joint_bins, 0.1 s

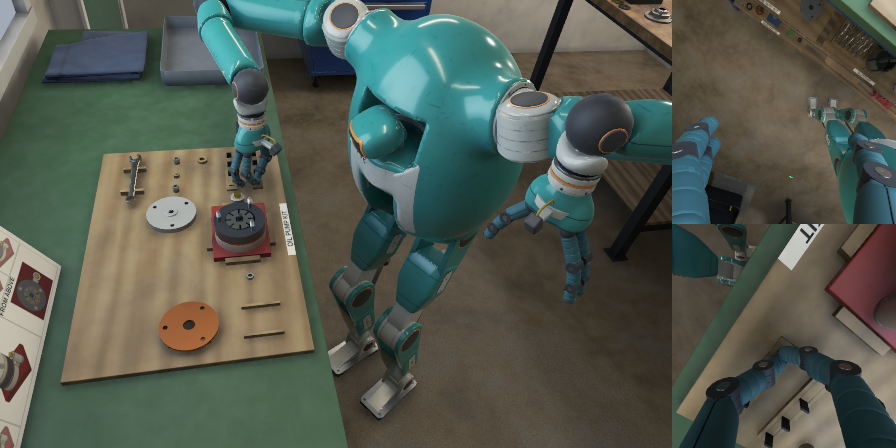R joints 68 79 -66 140 80 -81 66, 300 -232 35, 0 1 -100, 98 19 0, 7, tips 0 -6 146, 12 3 143, -12 31 147. L joints 95 128 -61 134 -57 96 -59, 233 399 265, 1 0 -100, 0 -100 0, 126, tips 0 75 145, 12 -74 147, -12 -74 147. Torso joints 471. Base. Camera 825 577 822, -51 -51 -69, -75 65 7

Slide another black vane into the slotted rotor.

128 129 128 129 129 128 128 0 128 128 128 128 128 128 128 128 128 128 128 128 128 128 128 128 255 128 128 128 128 128 128 128 128 128 128 128 128 128
